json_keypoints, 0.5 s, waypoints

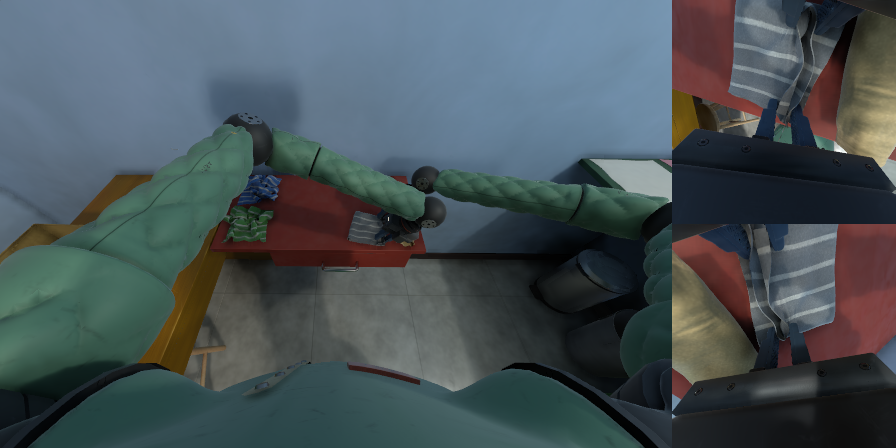R 678 -181 786, 1 51 -86, 16 85 50, 17. L 581 -162 786, 18 48 -86, -16 -85 -50, 20. Base. Head 0 52. Camera 139 -6 1435, 61 0 -79, 0 -100 0
{"right": {"points": [677.4, -241.7, 889.0, 675.5, -196.6, 776.3, 681.4, -165.4, 794.7]}, "left": {"points": [559.6, -219.7, 889.1, 577.4, -179.5, 775.7, 584.0, -145.3, 796.0]}, "base": [0.0, 0.0, 0.000], "head": [-0.001, 0.900]}

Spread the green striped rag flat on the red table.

{"right": {"points": [679.6, -253.0, 932.4, 674.3, -224.7, 814.5, 680.5, -191.2, 827.9]}, "left": {"points": [553.4, -226.8, 932.0, 567.8, -203.5, 813.4, 574.8, -166.8, 828.3]}, "head": [0.001, 0.899]}
